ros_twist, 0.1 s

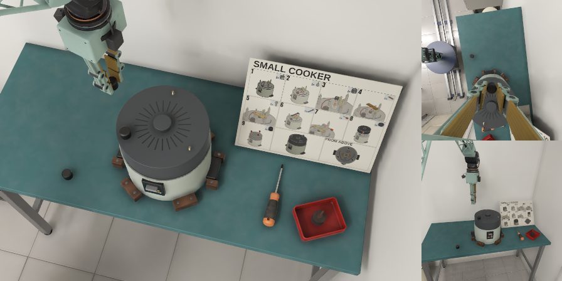R 748 -289 1127, 0 0 -100, 96 -27 -1, 28. Base. Camera 167 -679 2141, 43 10 -90, 24 -97 0

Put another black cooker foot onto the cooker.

twist: {linear: {x: 0.112, y: -0.180, z: -0.007}, angular: {x: 0.03, y: -0.04, z: 1.37}}
gripper: {position: 0.000}
cmd_vel: {linear: {x: 0.000, y: 0.000}, angular: {z: 0.00}}
